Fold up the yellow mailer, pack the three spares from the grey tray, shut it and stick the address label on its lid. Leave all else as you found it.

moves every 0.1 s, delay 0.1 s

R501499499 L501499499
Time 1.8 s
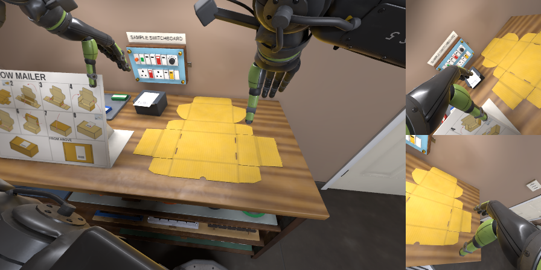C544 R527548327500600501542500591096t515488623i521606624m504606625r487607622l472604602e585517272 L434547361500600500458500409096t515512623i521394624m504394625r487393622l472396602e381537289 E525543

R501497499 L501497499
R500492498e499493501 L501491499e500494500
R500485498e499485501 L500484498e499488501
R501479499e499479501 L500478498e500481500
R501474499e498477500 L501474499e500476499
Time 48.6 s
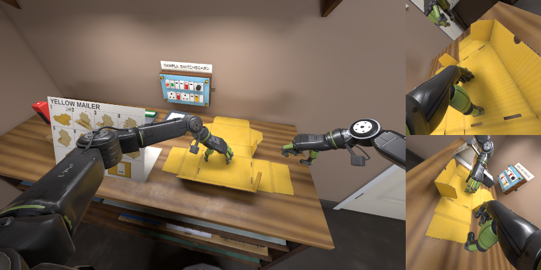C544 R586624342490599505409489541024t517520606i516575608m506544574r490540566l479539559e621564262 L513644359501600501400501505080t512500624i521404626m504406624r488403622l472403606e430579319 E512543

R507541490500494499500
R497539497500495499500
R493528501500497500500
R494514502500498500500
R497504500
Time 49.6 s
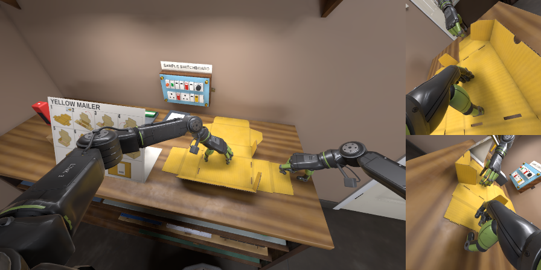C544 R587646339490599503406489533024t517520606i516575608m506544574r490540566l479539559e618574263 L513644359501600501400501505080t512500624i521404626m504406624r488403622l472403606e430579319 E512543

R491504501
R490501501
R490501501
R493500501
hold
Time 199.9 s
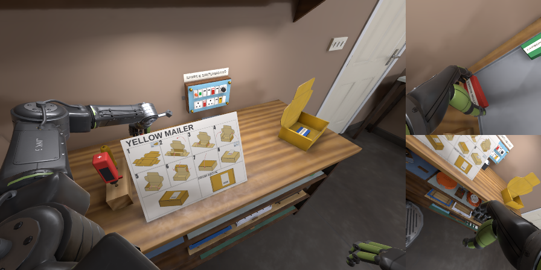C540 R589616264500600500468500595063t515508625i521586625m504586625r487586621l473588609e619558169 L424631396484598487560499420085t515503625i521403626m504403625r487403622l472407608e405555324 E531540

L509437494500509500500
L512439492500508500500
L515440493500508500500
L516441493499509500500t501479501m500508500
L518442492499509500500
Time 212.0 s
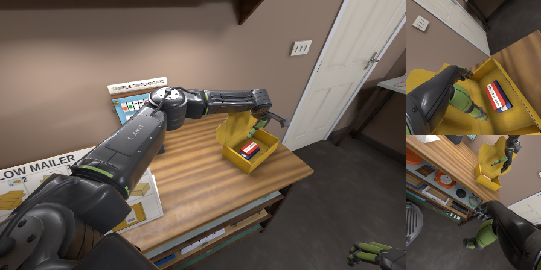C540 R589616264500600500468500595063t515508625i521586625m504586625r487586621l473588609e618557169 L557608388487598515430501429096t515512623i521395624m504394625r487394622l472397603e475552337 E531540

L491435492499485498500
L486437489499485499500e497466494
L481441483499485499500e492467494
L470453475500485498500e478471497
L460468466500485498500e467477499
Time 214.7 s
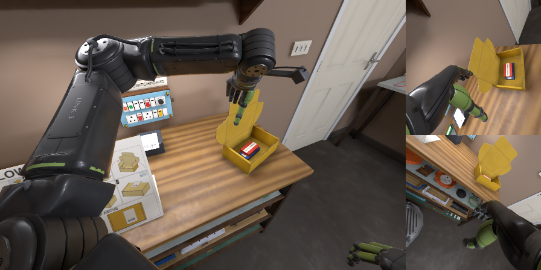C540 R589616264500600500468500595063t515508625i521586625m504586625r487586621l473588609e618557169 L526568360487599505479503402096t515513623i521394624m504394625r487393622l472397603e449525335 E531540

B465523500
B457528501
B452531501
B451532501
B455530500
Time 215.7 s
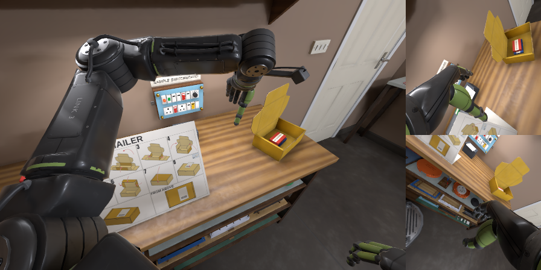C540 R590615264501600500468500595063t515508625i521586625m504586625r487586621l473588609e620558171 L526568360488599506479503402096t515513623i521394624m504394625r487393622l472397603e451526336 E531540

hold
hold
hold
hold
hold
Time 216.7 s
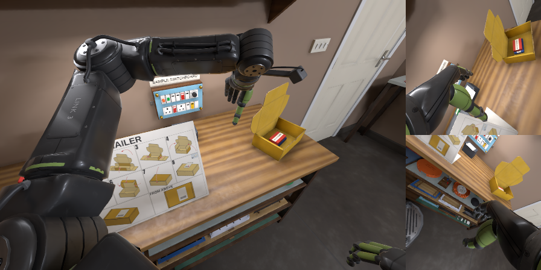C540 R589616264500600500468500595063t515508625i521586625m504586625r487586621l473588609e618557170 L525568360487599505479503402096t515512623i521394624m504394625r487393622l472397603e446526335 E531540

L441499527499493499500i500510500m500511500r500511500e455509492
L443499527499493499500m500505500r500505500l500504501
L446499527500492499500t500498498m500505500r500505500
L446499526500492500500t500499500i500504500
L446499526500493500500t500498500i500501500
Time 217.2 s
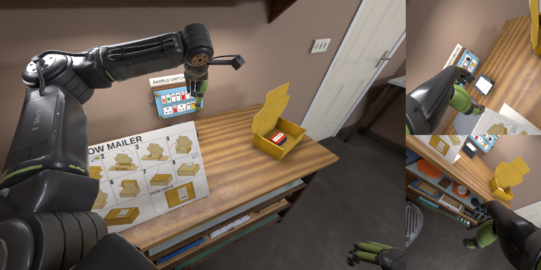C540 R589616264500600500468500595063t515508625i521586625m504586625r487586621l473588609e619557170 L491568377489599503494502400070t515496624i521412625m504411625r487410622l473410609e422533331 E531540

R499499499 L444500526500493499500l500501501e472510487
L444500527500493499500i500498500e475510487
L445499526500493499500l500499500e479510488
L445500526500493500500l500499500e483510490
L446501526500493500500e487508492
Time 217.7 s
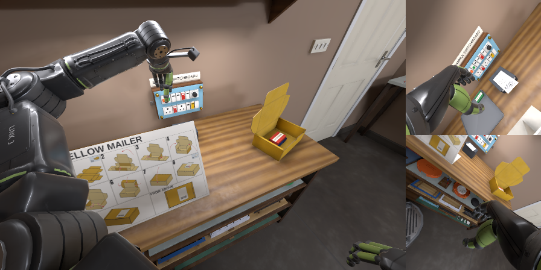C540 R589616264500600500468500595063t515508625i521586625m504586625r487586621l473588609e619557170 L461568392490600501508502400066t515494624i521413625m504413625r487412622l472411609e407539324 E531540

L448506525500492499500e489508493
L455522521500492499500e490509493
L464539517500493500500
L471549514501493500500
L477553511501493499500
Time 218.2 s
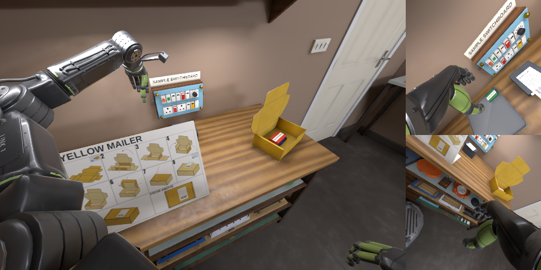C540 R589616264500600500468500595063t515508625i521586625m504586625r487586621l473588609e619557170 L435578405491600498522500402067t515494624i521412625m504413625r487412622l472410609e401544320 E531540

L481555509500493499500
L482556509500492500500
L484556508501492500500
L486555506501493499500
L492545503501495499500e508507507
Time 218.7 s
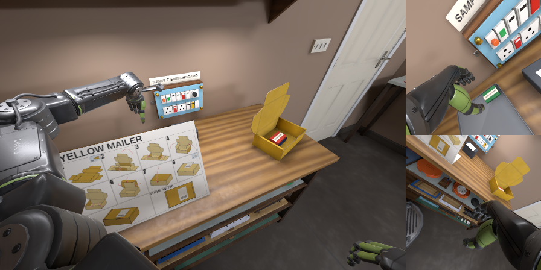C540 R589615264500600500468500595063t515508625i521586625m504586625r487586621l473588609e619557170 L425606410492600497534500406067t515494624i521412625m504413625r487412622l472410609e401552321 E531540

L497534501501496500500e508504507
L499518499
hold
hold
hold
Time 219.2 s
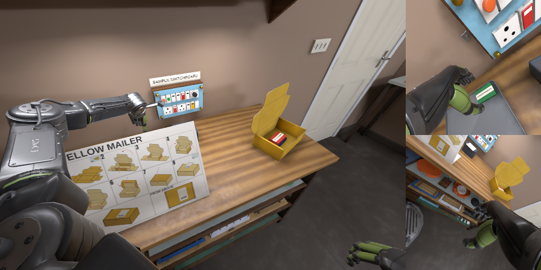C540 R589616264500600500468500595063t515508625i521586625m504586625r487586621l473588609e619557169 L421626411493600497541500409067t515494624i521412625m504413625r487412622l472410609e404555323 E531540

hold
hold
L502498499
hold
hold
L500498499
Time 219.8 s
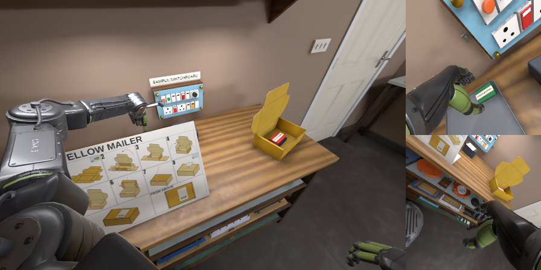C540 R589616264500600500468500595063t515508625i521586625m504586625r487586621l473588609e619558170 L422626411493600497541500409067t515494624i521412625m504413625r487412622l472410609e404555323 E531540

hold
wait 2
Re500500499 Le502494502
Le503490501
L500497499e503489501
Le504489502
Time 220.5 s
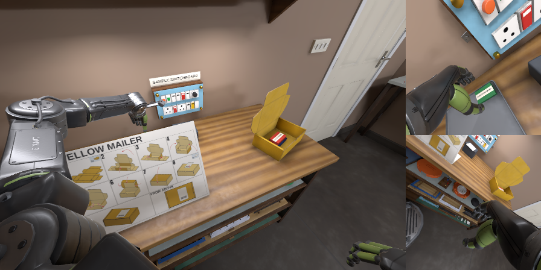C540 R589616264500600500468500595063t515508625i521586625m504586625r487586621l473588609e619557169 L422625411493600497541500409067t515494624i521412625m504413625r487412622l472410609e405552324 E531540

Le505489503
L500498499e505490503
Le503495502
L500498499
hold
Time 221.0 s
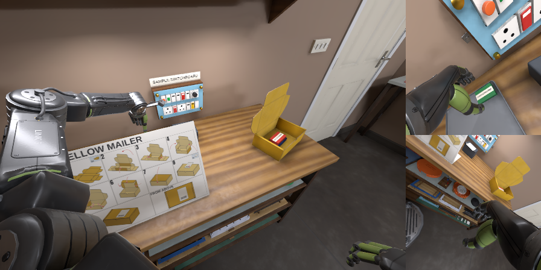C540 R589616264500600500468500595063t515508625i521586625m504586625r487586621l473588609e619558169 L422625411494600497541500409067t515494624i521412625m504413625r487412622l472410609e407547325 E531540

hold
hold
L498515498502500496500
L497531498503501493500e495517498
L497532498502501495500e497520500
L499524499e501515502
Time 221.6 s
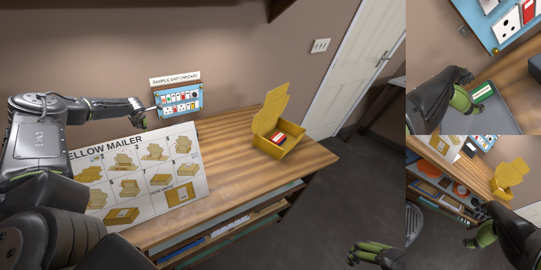C540 R589616264500600500468500595063t515508625i521586625m504586625r487586621l473588609e619558170 L421630411497600498541500409067t515494624i521412625m504413625r487412622l472410609e406551324 E531540

L500512499
L501503499
hold
hold
hold
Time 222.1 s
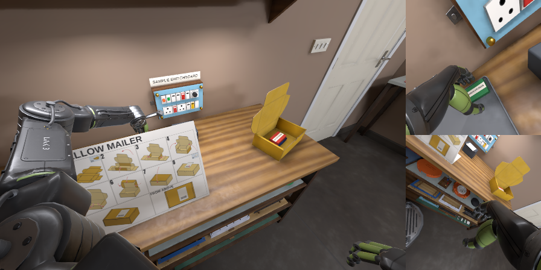C540 R589616264500600500468500595063t515508625i521586625m504586625r487586621l473588609e619557169 L421639411500600500540500408067t515494624i521412625m504413625r487412622l472410609e406555325 E531540

L501500499
L502503498
L502504498
L501504498
Re500500501 L500503499e499506499
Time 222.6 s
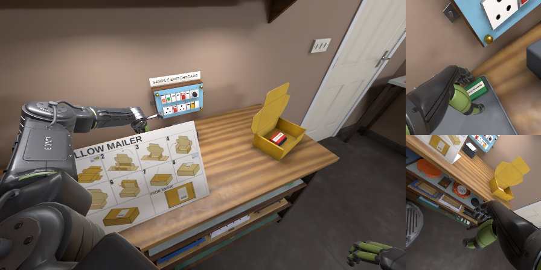C540 R589616264500600500468500595063t515508625i521586625m504586625r487586621l473588609e619558169 L422641411500600500540500408067t515494624i521412625m504413625r487412622l472410609e407555325 E531540

L500503499e499508499
L499503498
L500499499
hold
hold
R500499499 Lm501499500
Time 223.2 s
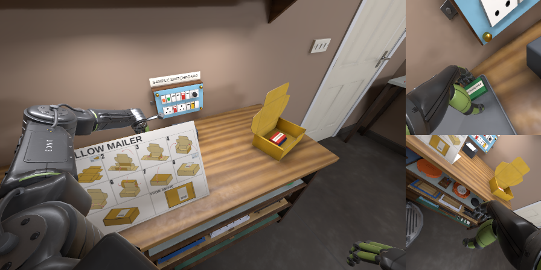C540 R589616264500600500468500595063t515508625i521586625m504586625r487586621l473588609e619557170 L422642411500600500540500408067t515494624i521412625m504413625r487412622l472410609e407558325 E531540

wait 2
Lt500499500i500501500m500501500r500501500l500501500
L501498498t500495500i500505500m500505500r500505500l500505500
Ll500505500
L500498497t500499500i501500500m500501500r500504500
L500498497t500494500i500503500m500501500
L501499496t499500500i500501500
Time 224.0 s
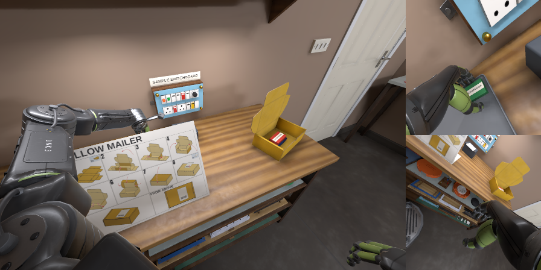C540 R589616264500600500468500595063t515508625i521586625m504586625r487586621l473588609e619557169 L422642410500600500540500408059t515490624i521416625m504417625r487417622l473415609e406557325 E531540

L502501495t500493500i500505500m500503500
L502502495t500501500i500501500m500501500
L501503496
Li500499500
Lt500501500
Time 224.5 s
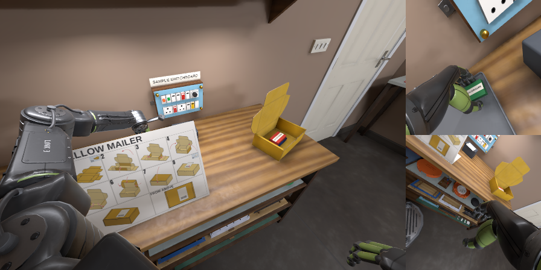C540 R589616264500600500468500595063t515508625i521586625m504586625r487586621l473588609e619557170 L423643409500600500540500408054t515487624i521419625m504418625r487417622l473415609e406558324 E531540

L500498498
hold
hold
L500500500t500494500i500506500m500506500r500506500l500507500
Lt500488500i500512500m500512500r500512500l500513500
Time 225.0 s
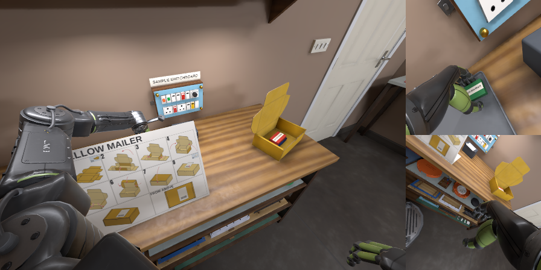C540 R589616264500600500468500595063t515508625i521586625m504586625r487586621l473588609e619557169 L423643408500600500540500408055t515488624i521419625m504418625r487417622l473415609e406558324 E531540

L500500500t500488500i500512500m500512500r500512500l500512500
Lt500493500i500512500m500512500r500513500l500512500
Lt500495499i500501499m500499499r500501499l500502500
L500498499t501485497i500503499m500499499r500502499
L500493499t501476495i500505498m500500499
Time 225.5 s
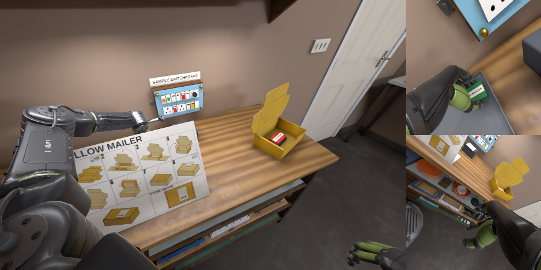C540 R589616264500600500468500595063t515508625i521586625m504586625r487586621l473588609e619557170 L423644409500600500540500408041t515485625i521429626m504429626r487429623l472431609e406558325 E531540

L500484499i500509498m500503499r501502499
L500473498t500478495i499513497m500507498l500502500
L500467498
L500477498t499479495
Lr500502500
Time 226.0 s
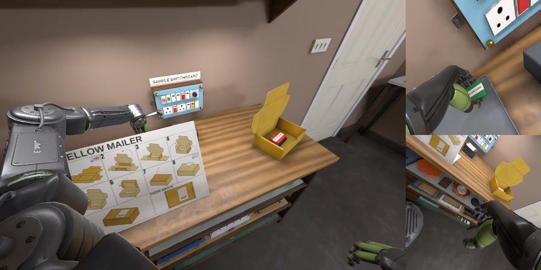C540 R589616264500600500468500595063t515508625i521586625m504586625r487586621l473588609e619557169 L423636409500600500540500408040t516481624i521426625m504426625r488426622l473430609e403555322 E531540

hold
hold
hold
hold
L502471497500503500500
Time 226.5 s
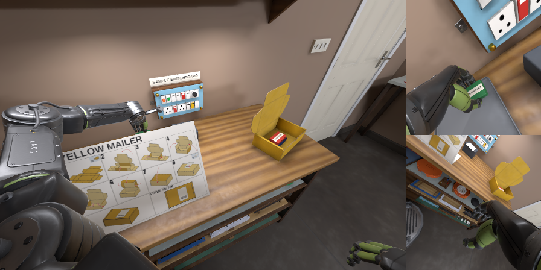C540 R589616264500600500468500595063t515508625i521586625m504586625r487586621l473588609e619557169 L423632409500600500540500408040t515481624i520426625m504426625r487426622l473431609e402555321 E531540

L505445495500506500500
L509435493500507500500
L513436492500507500500
L515437491500507500500e496488494
L516438491499507500500
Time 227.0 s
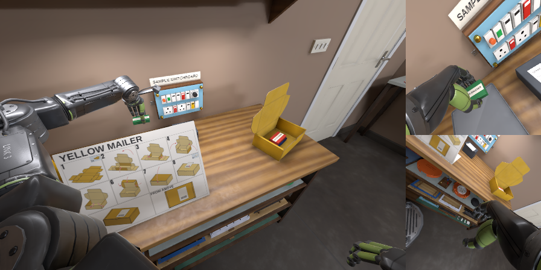C540 R589616264500600500468500595063t515508625i521586625m504586625r487586621l473588609e619557170 L427604407500600501530500405040t515481624i520426625m504426625r487426622l473431609e397552317 E531540

L518439490499507500500
L521440488500508500500
L527445485500508500500t499479496i500513498r500503499
L536453481499507500500
L546471477500507500500
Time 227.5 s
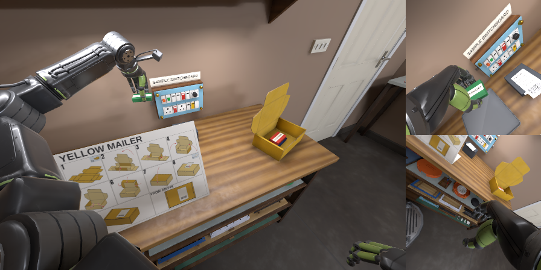C540 R589616264500600500468500595063t515508625i521586625m504586625r487586621l473588609e619558170 L440573401500600500516500401040t515481624i521427626m504426625r487426622l473431609e398545317 E531540

L554489473500507500500e511488507
L556498472500507500500e513487508
L556498472500507500500e517487511
L556499471500507500500e521487513
L556499471500507500500e524486513
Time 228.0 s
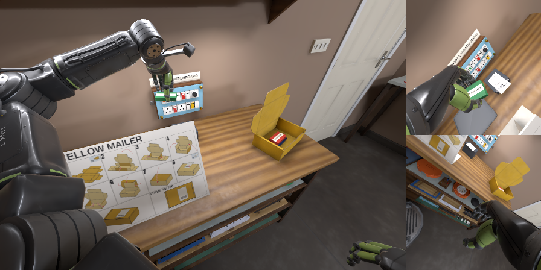C540 R589616264500600500468500595063t515508625i521586625m504586625r487586621l473588609e619558170 L469568387500600500503500400040t514481625i521427626m504426625r487426621l473431609e405539322 E531540

L556499471500507500500e528485514
L557498471500507500500e532484514
L557498472500508499500e535485513
L556499472499508499500e538486512
L555499472500507500500e542486511
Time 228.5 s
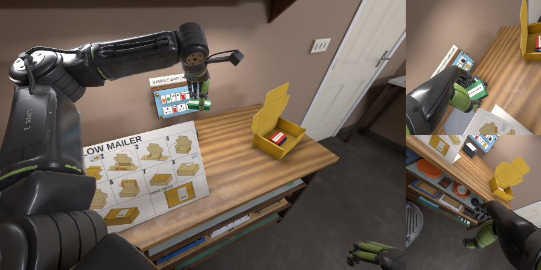C540 R589616264500600500468500595063t515508625i521586625m504586625r487586621l473588609e619557170 L501568371500600500489500401040t514481625i521427626m504426625r487426621l473431609e421530329 E531540

L554499472500507500500e543487509
L544499477500506500500e537490505
L532498483500504499500e528494503
L516498490500502499500e515497501
L504499497
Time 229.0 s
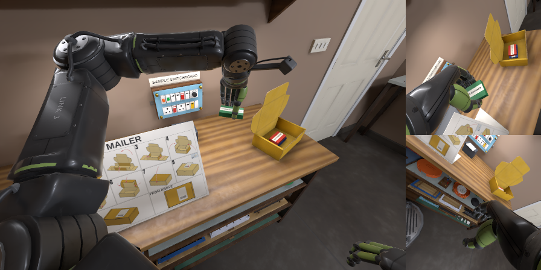C540 R589616264500600500468500595063t515508625i521586625m504586625r487586621l473588609e618557170 L525568359500600500479500402040t514481625i521427626m504426625r487426621l473431609e441524333 E531540

L498499500
hold
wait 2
L498499500
L497500500
hold
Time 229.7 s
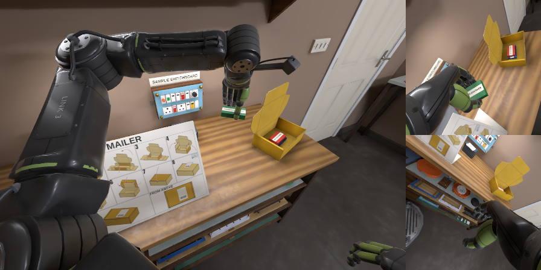C540 R589616264500600500468500595063t515508625i521586625m504586625r487586621l473588609e618557170 L525568359500600500479500402040t514481625i521427626m504426625r487426621l473431609e442524333 E531540

hold
hold
B503498500
B511492500
B523484500
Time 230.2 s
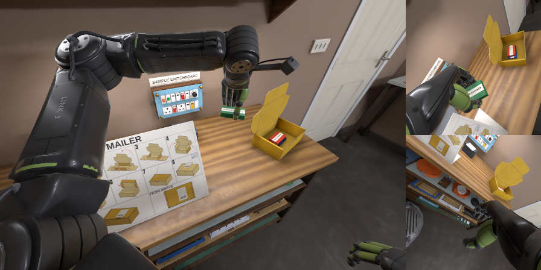C540 R589615264500600500468500595063t515508625i521586625m504586625r487586621l473588609e619557170 L525568360500600500479500402040t514481625i521427626m504426625r487426621l473431609e442524334 E531540

B535476499
B543471499
B547467499
B548467499
B546469499
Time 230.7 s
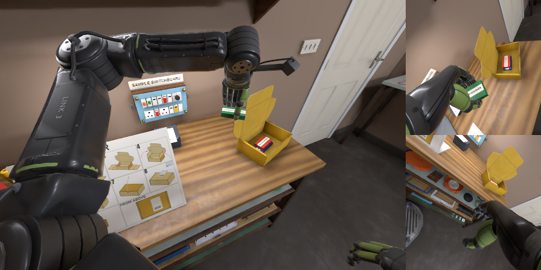C540 R589616264500600500468500595063t515508625i521586625m504586625r487586621l473588609e618558170 L525568360500600500478500402040t514481625i521427626m504426625r487426621l473431609e443524333 E531540

Lt501478495i500512497m500506499r500502500 B539473499
B530479500
B518487500
hold
hold
